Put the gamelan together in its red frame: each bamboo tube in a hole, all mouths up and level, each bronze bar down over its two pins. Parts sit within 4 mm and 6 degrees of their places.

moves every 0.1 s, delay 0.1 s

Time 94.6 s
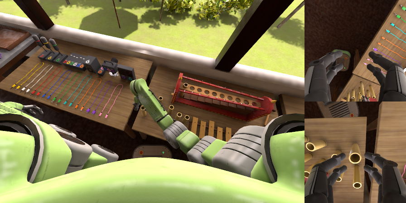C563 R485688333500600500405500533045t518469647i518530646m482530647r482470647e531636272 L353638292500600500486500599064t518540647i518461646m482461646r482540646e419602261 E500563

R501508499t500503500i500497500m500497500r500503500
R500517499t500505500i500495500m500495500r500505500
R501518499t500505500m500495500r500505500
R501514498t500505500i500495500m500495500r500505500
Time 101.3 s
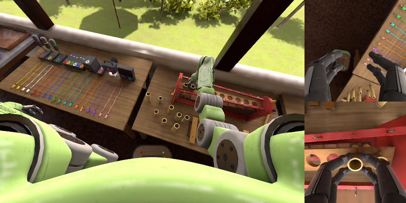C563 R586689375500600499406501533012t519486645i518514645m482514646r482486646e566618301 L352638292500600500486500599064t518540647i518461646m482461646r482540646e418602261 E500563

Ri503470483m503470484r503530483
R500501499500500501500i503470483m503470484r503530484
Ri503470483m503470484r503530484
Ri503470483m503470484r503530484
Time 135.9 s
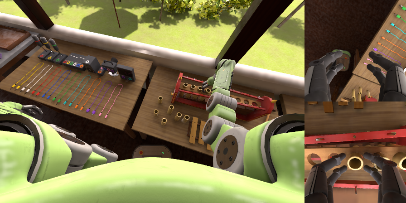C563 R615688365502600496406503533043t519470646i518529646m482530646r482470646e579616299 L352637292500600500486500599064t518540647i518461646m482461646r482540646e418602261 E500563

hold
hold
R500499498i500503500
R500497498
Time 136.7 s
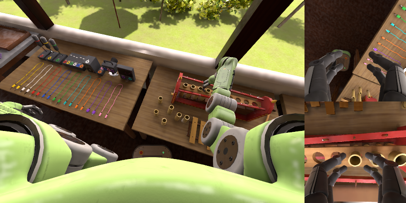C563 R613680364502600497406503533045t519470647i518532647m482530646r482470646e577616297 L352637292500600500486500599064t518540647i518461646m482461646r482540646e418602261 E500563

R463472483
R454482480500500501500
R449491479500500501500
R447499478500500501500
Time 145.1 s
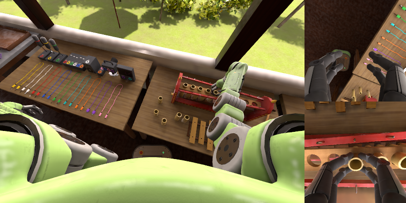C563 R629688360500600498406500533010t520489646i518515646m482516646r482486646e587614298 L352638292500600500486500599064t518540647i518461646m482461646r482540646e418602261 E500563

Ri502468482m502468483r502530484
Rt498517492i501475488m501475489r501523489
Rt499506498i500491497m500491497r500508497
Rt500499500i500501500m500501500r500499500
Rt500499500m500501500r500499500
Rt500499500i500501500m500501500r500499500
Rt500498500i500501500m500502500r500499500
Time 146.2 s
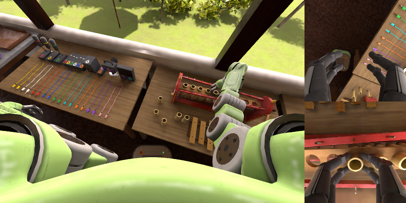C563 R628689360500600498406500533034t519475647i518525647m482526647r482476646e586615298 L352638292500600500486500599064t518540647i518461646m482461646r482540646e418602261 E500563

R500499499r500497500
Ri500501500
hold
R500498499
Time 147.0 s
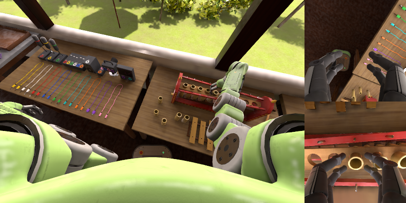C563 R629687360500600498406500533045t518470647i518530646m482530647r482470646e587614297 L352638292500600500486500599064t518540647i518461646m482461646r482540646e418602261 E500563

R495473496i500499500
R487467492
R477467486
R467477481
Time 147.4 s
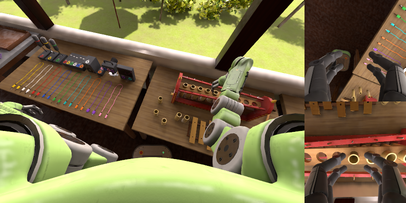C563 R623674357500600499406501533044t518470647i518530646m482530647r482470646e582617293 L352638292500600500486500599064t518540647i518461646m482461646r482540646e417602261 E500563

R460489478
R456500476
R454506475
R454510474500500501500
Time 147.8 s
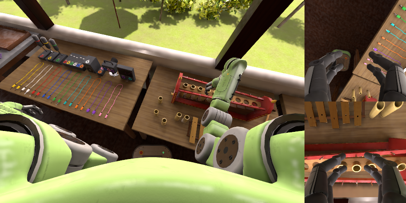C563 R605672348500600499406501533044t518470647i518530646m482530647r482470646e570625281 L352638292500600500486500599064t518540647i518461646m482461646r482540646e418602261 E500563

R454513474
R454514474
R455515475
R456516475
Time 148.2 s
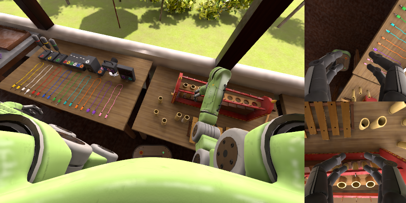C563 R585678338500600499406501533044t518470647i518530646m482530647r482470646e559632267 L352638292500600500486500599064t518540647i518461646m482461646r482540646e418602262 E500563

R456518475
R457520476
R458523477500500501500
R462527478
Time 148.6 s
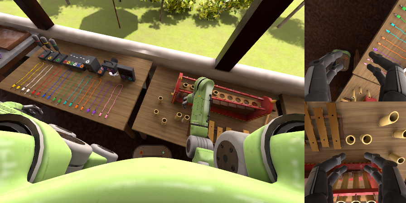C563 R566687328500600499406501533044t518470647i518530646m482530647r482470646e553638254 L352638292500600500486500599064t518540647i518461646m482461646r482540646e418602262 E500563

R468529481
R479527487501500500500
R490522494
R497513497
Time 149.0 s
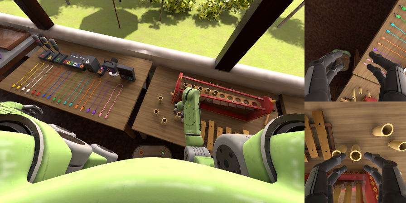C563 R555698323501600500406501533044t518470647i518530646m482530647r482470646e551641246 L352638292500600500486500599064t518540647i518461646m482461646r482540646e418602262 E500563

hold
R501500499500500501500
hold
R501501499t500504500i500497500m500497500r500502500
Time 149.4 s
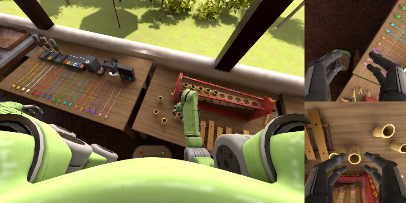C563 R555699322500600500406500533044t518470647i518530646m482530647r482470646e551641246 L352638292500600500486500599064t518540647i518461646m482461646r482540646e418602262 E500563

R502508500t500506500i500495500m500495500r500505500
R502515499t500506500m500495500
R502517499t500506500i500495500m500495500r500505500
R502515499t500506500i500495500m500495500r500504500
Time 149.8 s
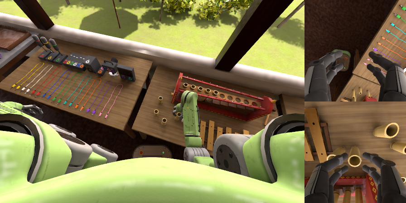C563 R556705322500600499406500533032t518477647i518525646m482525647r482475646e551642246 L352638292500600500486500599064t518540647i518461646m482461646r482540646e418602262 E500563

R501508499t500506500i500495500m500495500r500504500
Rt500506500i500495500m500495500r500504500
Rt500506500i500495500m500495500r500504500
Rt500506500i500495500m500495500r500504500
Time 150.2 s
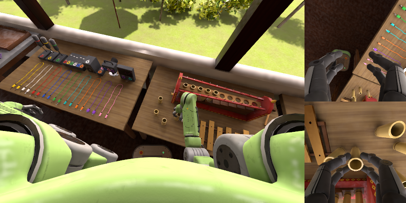C563 R556707322500600500406500533019t518484647i518519647m482520647r482480646e551643246 L352638292500600500486500599064t518540647i518461646m482461646r482540646e418602262 E500563

Rt500500499i500498500m500500499r500504500
Ri500501500m500501499r500504500
Rt500504499i500498499m500497499r500501500
R501497500t500513496i500485495m500483495r500512496
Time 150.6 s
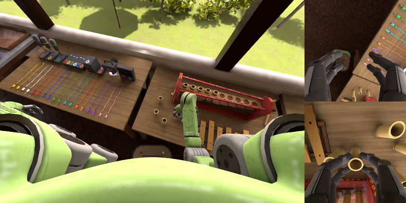C563 R556707322500600500406500533018t518484647i518518647m482521647r482482647e551643246 L352638292500600500486500599064t518540647i518461646m482461646r482540646e418602262 E500563

R502486500t500521492i500473488m500471488r500524489
R504473502t500524487i500468482m500465482r500532482
R507461506i500471483
R509453509t498520489
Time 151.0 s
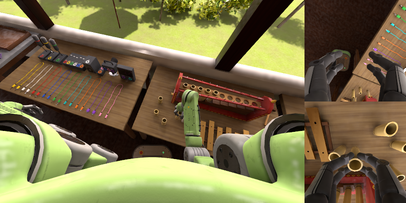C563 R557697324500600500406500533004t521492645i518512645m482516646r482484646e551641247 L352638292500600500486500599064t518540647i518461646m482461646r482540646e418602262 E500563

R512450512i500472484r500531484
R514450514
R516450515
R517451516
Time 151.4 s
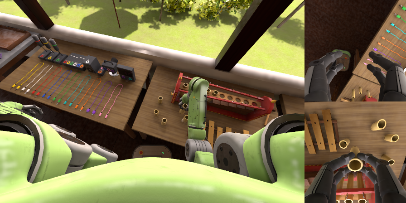C563 R563675330500600500406500533004t521492645i518512645m482516646r482484646e553634256 L352638292500600500486500599064t518540647i518461646m482461646r482540646e418602262 E500563

R520454517
R524456518
R530462521
R536468522
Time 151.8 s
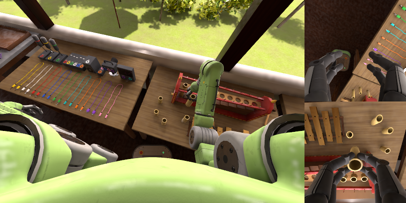C563 R573656338500600500406500533004t521492645i518512645m482516646r482484646e557621268 L352638292500600500486500599064t518540647i518461646m482461646r482540646e418602262 E500563

R542475521t498516492i500475487m500472486r500527487
R546481519t498513494i500479490m500476489r500523490
R550486516t498515492i500476487m500473486r500526487
R552491511t498518490i500473485m500470484r500530485
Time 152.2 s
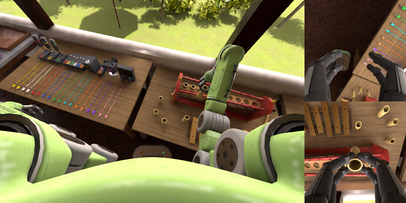C563 R592648346499600499406500533004t521492645i518512645m482516646r482484646e565611280 L352638292500600500486500599064t518540647i518461646m482461646r482540646e418602261 E500563

R553495505t498519489i500472484m500469483r500531483
R553498499
R554501494
R553503490r500531484
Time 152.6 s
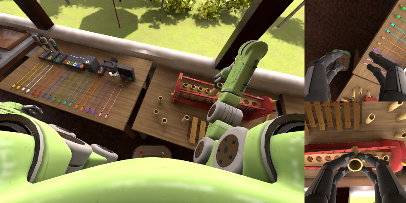C563 R615646347499600499406500533004t521492644i518512645m482515646r482484646e577608285 L352638292500600500486500599064t518540647i518461646m482461646r482540646e418602261 E500563

R550505487
R545506485
R535506486
R524505489
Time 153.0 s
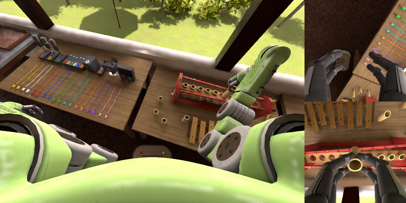C563 R634649341499600500406499533004t521492644i518512645m482515646r482484646e586608285 L352638292500600500486500599064t518540647i518461646m482461646r482540646e417602261 E500563

R512503493t497515492i500475487m500472486r500528486
Rt497511494i500481491m500478490r500522490
hold
hold
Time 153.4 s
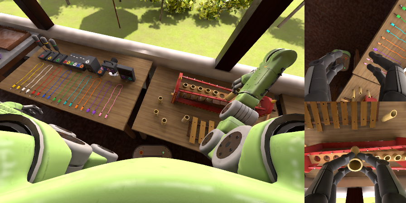C563 R637650340500600500406500533004t521492645i518512645m482516646r482483646e588608285 L352638292500600500486500599064t518540647i518461646m482461646r482540646e418602261 E500563

Rt498512494
hold
R503499507
R507499521501500500500
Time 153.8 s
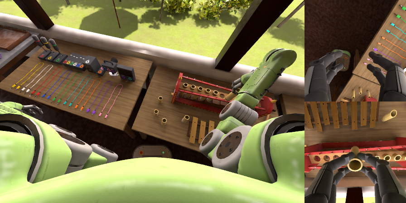C563 R638650341500600500406500533004t521492645i518512645m482516646r482483646e588608286 L352638292500600500486500599064t518540647i518461646m482461646r482540646e418602262 E500563

R510506530t498513493i500479489m500476488r500524489
R510518532501500499500t498516492i500476488m500473487r500527487
R508527526502500499500t498518490i500473485m500470484r500530484
R505532515i500472484m500469483r500531484
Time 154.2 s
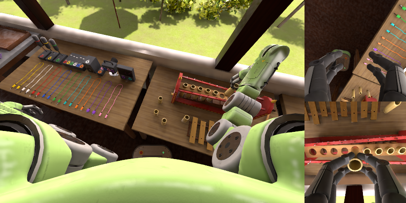C563 R642657353500600500406500533004t521492645i518512645m482515646r482484646e593606294 L352638292500600500486500599064t518540647i518461646m482461646r482540646e417602261 E500563

R502530504
R500523499
R500521498
R500526498t497516492i500475487m500472486r500528486
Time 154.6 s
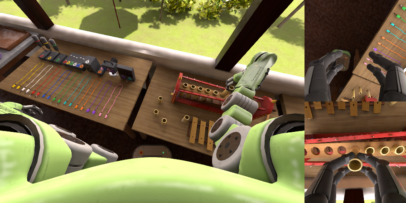C563 R642668355500600501406500533004t521492644i518512645m482515646r482484646e593610295 L352638292500600500486500599064t518540647i518461646m482461646r482540646e418602261 E500563

R499532499t497512494i500481491m500478490r500522490
R500536500t497514493i500478489m500475488r500525488
R500535500t498516491i500475486m500472485r500528486
R500531498t498519490i500472484m500469483r500531484
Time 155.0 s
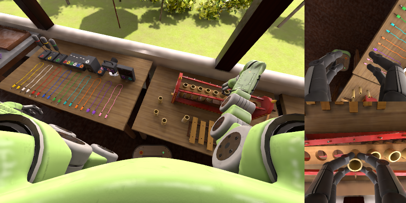C563 R642683355500600501406500533004t521492645i518512645m482515646r482483646e593613295 L352638292500600500486500599064t518540647i518461646m482461646r482540646e417602261 E500563

R500520498
R500508498
Rt497518490
Rt497514492i500476488m500473487r500527487
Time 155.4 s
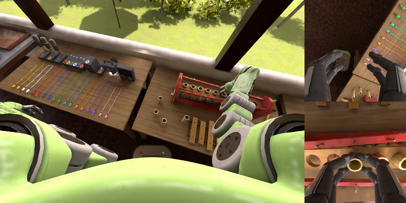C563 R643689355501600502406500533003t521493645i518512645m482515646r482484646e594613296 L352638292500600500486500599064t518540647i518461646m482461646r482540646e418602261 E500563

R499500499
Rt497511494i500481491m500478490r500522490
Rt498511494
Rt498504497i500489495m500486494r500514494
Rt498490501i500505500m500502499r500499499
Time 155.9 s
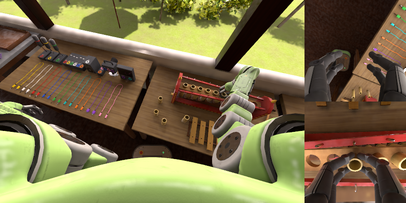C563 R642689355501600502406500533005t521491645i518512645m482515646r482483646e593613295 L352638292500600500486500599064t518540647i518461646m482461646r482540646e418602261 E500563

Rt498481502i500517502m500513501r500489501
Rt499479502i500519502m500515501r500487501
Rt499484501i500516501m500513501r500488501
Rt499495500i500506500m500506500r500495500
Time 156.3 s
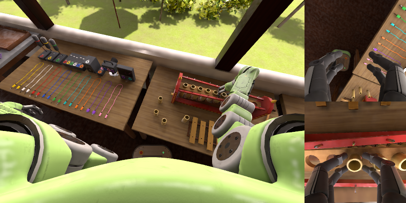C563 R642689355501600502406500533043t519469647i518528646m482528646r482471647e593613295 L352638292500600500486500599064t518540647i518461646m482461646r482540646e417602261 E500563

Rt499500500
Rt500502500
R499498499
R500497499
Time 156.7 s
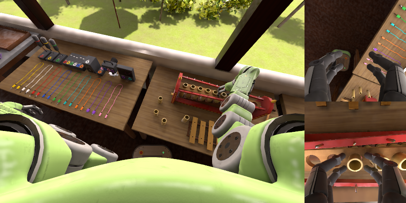C563 R642689355500600502406500533044t519470647i518530646m482530646r482470646e593613295 L352638292500600500486500599064t518540647i518461646m482461646r482540646e417602261 E500563

R501495499
R501491499
R499481498i500500501
R496471496m500499500
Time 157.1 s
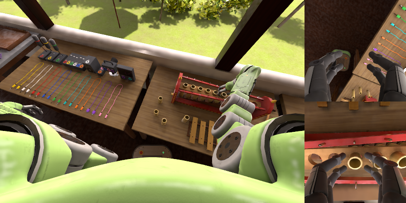C563 R642684355501600502406500533045t519470647i518531647m482531646r482470646e593613295 L352638292500600500486500599064t518540647i518461646m482461646r482540646e417602261 E500563

R485468490i500499500
R474470485499500500500
R464480479498500501500
R458490477
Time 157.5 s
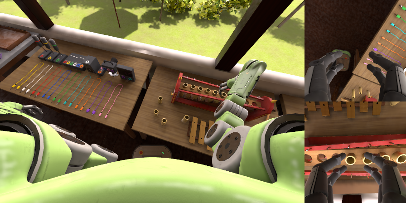C563 R633673350501600501406500533044t519470647i518530647m482530646r482470646e585620288 L352638292500600500486500599064t518540647i518461646m482461646r482540646e418602261 E500563

R463499479
R474502485
R487502492
hold
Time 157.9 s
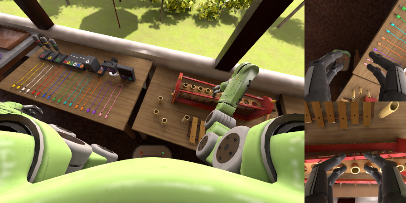C563 R621672344501600501406500533044t519470647i518530647m482530646r482470646e577625281 L352638292500600500486500599064t518540647i518461646m482461646r482540646e418602262 E500563

hold
hold
R500500499499500500500 B500499500
B502492500
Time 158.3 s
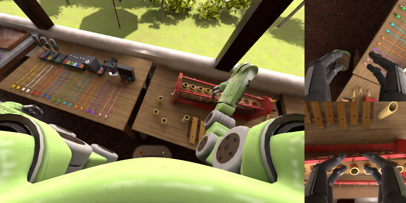C563 R621673343500600500406500533044t519470647i518530647m482530646r482470646e577625281 L352638292500600500486500599064t518540647i518461646m482461646r482540646e418602261 E500563

B506479501
B509465502
B512454503
B513449503
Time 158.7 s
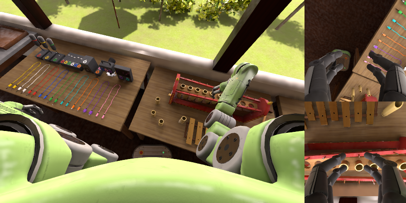C563 R623672344501600500406501533044t519470647i518530647m482530646r482470646e581625283 L354638292500600500486500599064t518540647i518461646m482461646r482540646e422602262 E500563

B513450503
B511457502
R494496497 B509468502
B505483501
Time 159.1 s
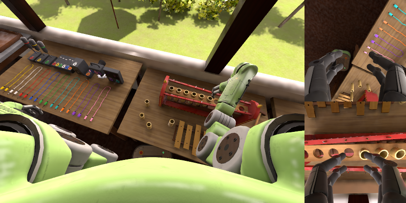C563 R619674343499600499406499533044t519470647i518530647m482530646r482470646e573625281 L351636291499600500486500599064t518540647i518461646m482461646r482540646e414602261 E500563

hold
hold
hold
hold
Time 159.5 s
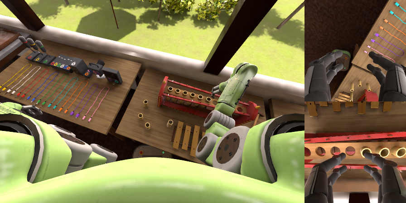C563 R621672343501600500406501533044t519470647i518530647m482530646r482470646e579625282 L352638292500600500486500599064t518540647i518461646m482461646r482540646e419602262 E500563

hold
hold
hold
hold
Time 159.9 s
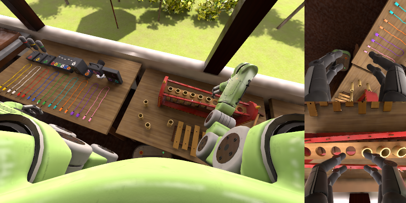C563 R620673343500600499406500533044t519470647i518530647m482530646r482470646e576625281 L352637292499600500486500599064t518540647i518461646m482461646r482540646e417602261 E500563

hold
R484496501
R470495504
R458495504
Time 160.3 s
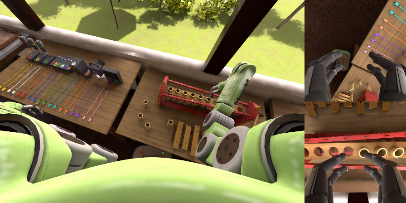C563 R615672345500600500406500533044t519470647i518530647m482530646r482470646e574626281 L352638292500600500486500599064t518540647i518461646m482461646r482540646e418602261 E500563

R450495503
R446496500
R445497496
R445499492
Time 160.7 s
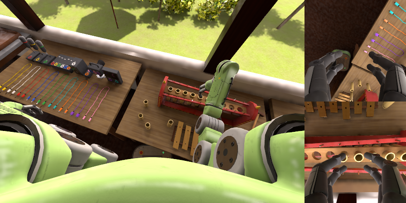C563 R592670345501600500406501533044t519470647i518530647m482530646r482470646e564629276 L352638292500600500486500599064t518540647i518461646m482461646r482540646e418602261 E500563

R446502487
R448505482500501501500
R450507478e483505473 Le500501500
R453511473
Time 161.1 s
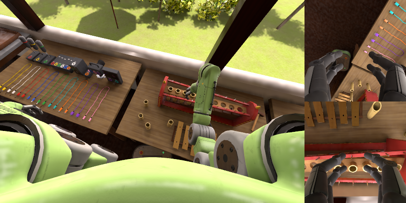C563 R568672339501600500406501534044t519470647i518530647m482530646r482470646e555633266 L352638292500600500486500599064t518540647i518461646m482461646r482540646e418603261 E500563

R457514469
R460519466
R464522465
R468526464
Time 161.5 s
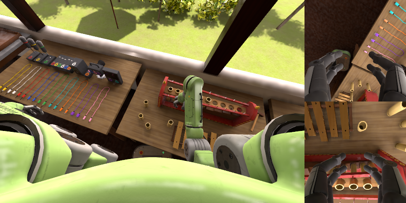C563 R550681325501600500406501534044t519470647i518530647m482530646r482470646e551638251 L352639292500600500486500599064t518540647i518461646m482461646r482540646e418603262 E500563

R471530463
R476535465
R481537470
R488532480
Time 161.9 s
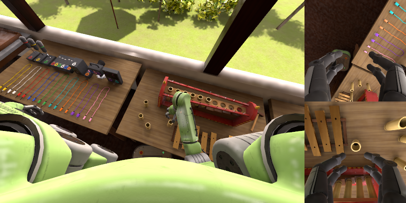C563 R539695311501600500406501534044t519470647i518530647m482530646r482470646e553643236 L352639292500600500486500599064t518540647i518461646m482461646r482540646e418603262 E500563

R495525490
R499514496
hold
hold
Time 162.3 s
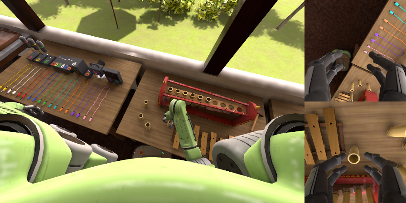C563 R537702309500600500406500534044t519470647i518530647m482530646r482470646e553644233 L352639292500600500486500599064t518540647i518461646m482461646r482540646e418603262 E500563

R501500499
R501502499t500503500i500497500m500498500r500503500e500506501
R502509499t500505500i500495500m500496500r500505500
R503516499t500505500i500495500m500496500
R503518500t500505500i500495500m500496500r500505500
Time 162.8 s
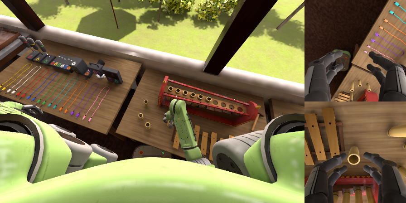C563 R537703309500600500406500534037t519474647i518526647m482527646r482473646e553644233 L352637292500600500486500599064t518540647i518461646m482461646r482540646e418602262 E500563

R503516499t500505500i500495500m500496500r500505500
R502508499t500505500i500495500m500496500r500505500
Rt500505500i500495500m500496500r500505500
R501500499t500505500i500495500m500496500r500505500
